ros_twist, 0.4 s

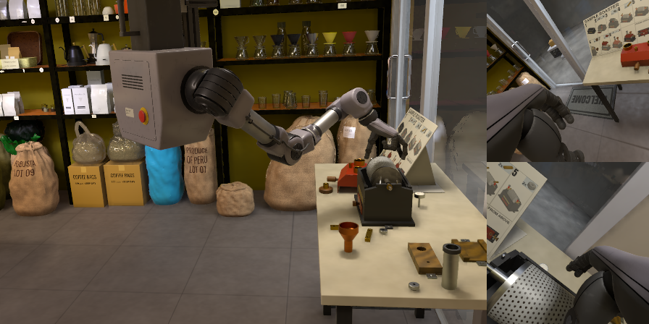R 689 -264 208, 0 0 -100, 72 -69 0, 96, tips 15 -12 123, 26 105 124, 5 107 125, -11 40 66, -27 38 59. L 496 410 345, -1 -1 -100, -100 0 1, 40, tips 15 -19 124, 23 -74 125, 5 -75 126, -13 -75 122, -34 -75 109. Base. Camera -672 -1222 662, 59 76 -27, 78 -62 -5

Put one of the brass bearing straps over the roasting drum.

right_twist: {linear: {x: -0.119, y: -0.114, z: -0.013}, angular: {x: 0.00, y: 0.00, z: 0.25}}
right_gripper: {position: 0.091}
right_thumb: {thumb_x: 0.001, thumb_y: 0.023, thumb_z: 0.004}
right_index: {index_x: -0.001, index_y: -0.009, index_z: 0.002}
right_middle: {middle_x: 0.000, middle_y: -0.010, middle_z: 0.001}
right_ring: {ring_x: 0.000, ring_y: 0.000, ring_z: 0.000}
right_little: {little_x: 0.000, little_y: 0.000, little_z: 0.000}
left_twist: {linear: {x: 0.000, y: 0.000, z: 0.000}, angular: {x: 0.00, y: 0.00, z: 0.00}}
left_gripper: {position: 0.040}
left_thumb: {thumb_x: 0.000, thumb_y: 0.000, thumb_z: 0.000}
left_index: {index_x: 0.000, index_y: 0.000, index_z: 0.000}
left_middle: {middle_x: 0.000, middle_y: 0.000, middle_z: 0.000}
left_ring: {ring_x: 0.000, ring_y: 0.000, ring_z: 0.000}
left_little: {little_x: 0.000, little_y: 0.000, little_z: 0.000}
cmd_vel: {linear: {x: 0.000, y: 0.000}, angular: {z: 0.000}}
